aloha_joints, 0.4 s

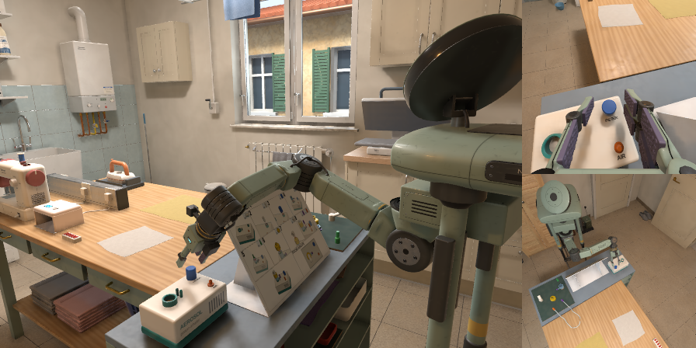R joints -2 113 -86 104 -106 99 104, 642 404 949, 65 0 -76, 0 -100 0, 49. Torso joints 573. Base. Camera -123 808 1382, 73 -64 -24, -66 -75 -3
[-0.042, 1.969, -1.502, 1.819, -1.857, 1.734, 1.817, 0.41, 0.573, 0.000, 0.000, 0.000]

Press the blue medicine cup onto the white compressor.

[-0.044, 1.969, -1.506, 1.804, -1.858, 1.734, 1.812, 0.44, 0.573, 0.000, 0.000, 0.000]
